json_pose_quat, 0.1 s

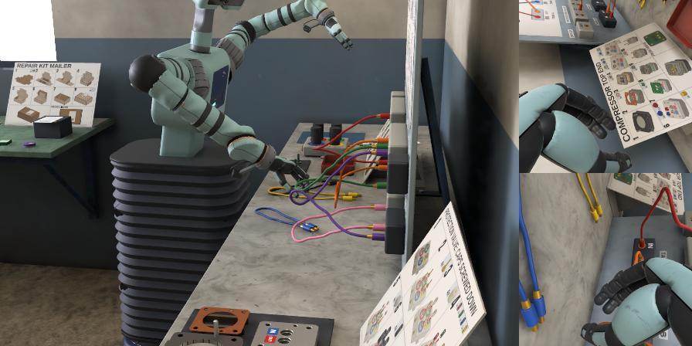R 430 -409 104, 58 -25 -77, 48 87 8, 22, tips 13 22 104, 18 56 105, 3 56 105. L 471 465 385, 58 21 -79, -35 94 0, 28, tips 13 -19 105, 18 -59 105, 3 -60 105. Base. Camera 687 -2132 659, -20 94 -28, 98 20 -2
{"right": {"position": [0.430, -0.409, 0.104], "rotation": [0.333, 0.250, 0.908, -0.046], "gripper": 0.022, "thumb": [0.013, 0.022, 0.104], "index": [0.018, 0.056, 0.105], "middle": [0.003, 0.056, 0.105]}, "left": {"position": [0.471, 0.465, 0.385], "rotation": [0.321, -0.169, 0.930, 0.057], "gripper": 0.028, "thumb": [0.013, -0.019, 0.105], "index": [0.018, -0.059, 0.105], "middle": [0.003, -0.060, 0.105]}, "base": [0.000, 0.000, 0.000]}

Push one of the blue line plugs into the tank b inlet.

{"right": {"position": [0.423, -0.400, 0.091], "rotation": [0.333, 0.257, 0.906, -0.039], "thumb": [0.012, 0.022, 0.105], "middle": [0.003, 0.057, 0.105]}, "left": {"position": [0.472, 0.465, 0.385], "index": [0.018, -0.060, 0.105]}}
